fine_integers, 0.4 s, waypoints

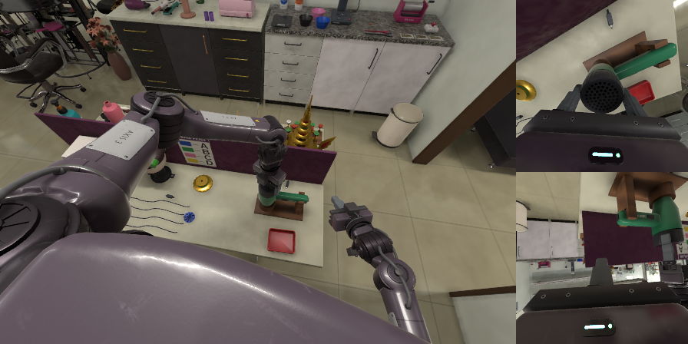R 509 -96 236, 74 45 -50, -51 86 0, 0. L 506 143 175, 0 0 -100, -32 -95 0, 73. Base. Camera 121 27 884, 51 21 -84, 38 -93 0
50916,-9649,23558,-5597,20319,3291,0,50640,14288,17501,-31000,5027,46,7338,0,0,0

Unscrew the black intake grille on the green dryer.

50982,-9575,23538,-5602,20321,3282,0,50673,14271,17582,-31331,1826,11,6360,31,40,3
